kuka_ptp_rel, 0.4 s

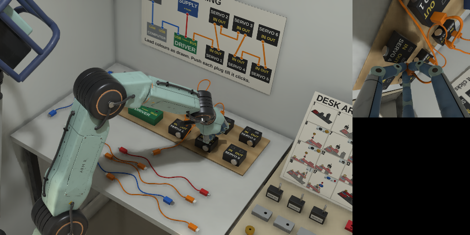R joints 22 6 105 43 29 -59, 568 -139 79, 60 6 -80, 80 8 60, 15, tips 0 -20 145, 12 -5 142, -12 -7 142. Torso joints 56. Base. Camera -564 -673 1152, 66 40 -64, 56 -83 5

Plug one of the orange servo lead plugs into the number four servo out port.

PTP_REL {A1 -1.41, A2 -0.28, A3 2.36, A4 0.25, A5 -4.88, A6 0.30}
GRIP(22.7)
